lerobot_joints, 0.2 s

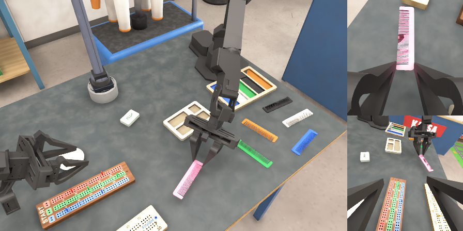R joints 27 3 113 66 56 60, 359 -143 178, -3 83 -56, 94 22 27, 66. L joints 37 16 109 27 27 135, 425 147 51, 27 -46 -85, -87 -50 -1, 27. Camera 748 -105 691, -59 31 -75, 46 89 1
{"right_j1.pos": 27.3, "right_j2.pos": 3.0, "right_j3.pos": 113.4, "right_j4.pos": 65.7, "right_j5.pos": 55.8, "right_j6.pos": 60.0, "right_grip.pos": 100, "left_j1.pos": 36.6, "left_j2.pos": 16.5, "left_j3.pos": 109.1, "left_j4.pos": 27.1, "left_j5.pos": 27.2, "left_j6.pos": 134.9, "left_grip.pos": 41}

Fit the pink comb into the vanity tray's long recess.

{"right_j1.pos": 27.3, "right_j2.pos": 3.0, "right_j3.pos": 113.4, "right_j4.pos": 65.7, "right_j5.pos": 55.8, "right_j6.pos": 60.0, "right_grip.pos": 100, "left_j1.pos": 35.8, "left_j2.pos": 10.4, "left_j3.pos": 114.7, "left_j4.pos": 28.9, "left_j5.pos": 29.3, "left_j6.pos": 129.7, "left_grip.pos": 34}
